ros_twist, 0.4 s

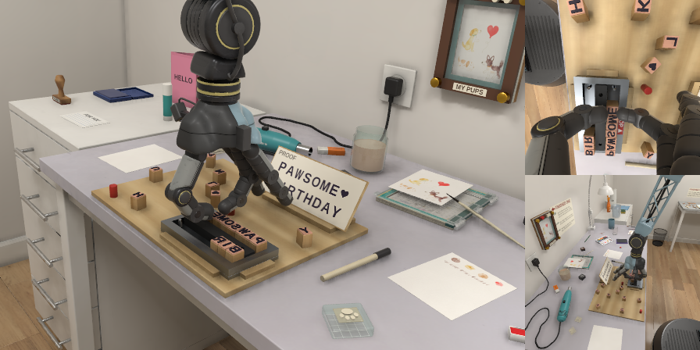R 536 -166 41, 0 0 -100, 100 -4 0, 12, tips 0 -19 157, 30 111 168, 0 17 161, -30 117 164. Base. Camera 75 -712 399, 66 65 -38, 72 -70 5

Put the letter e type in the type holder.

twist: {linear: {x: 0.000, y: 0.000, z: 0.000}, angular: {x: 0.00, y: 0.00, z: 0.00}}
gripper: {position: 0.019}
thumb: {thumb_x: 0.000, thumb_y: -0.012, thumb_z: 0.001}
index: {index_x: 0.000, index_y: 0.015, index_z: -0.008}
middle: {middle_x: 0.000, middle_y: 0.017, middle_z: 0.005}
ring: {ring_x: 0.000, ring_y: 0.008, ring_z: -0.006}
cmd_vel: {linear: {x: 0.000, y: 0.000}, angular: {z: 0.000}}
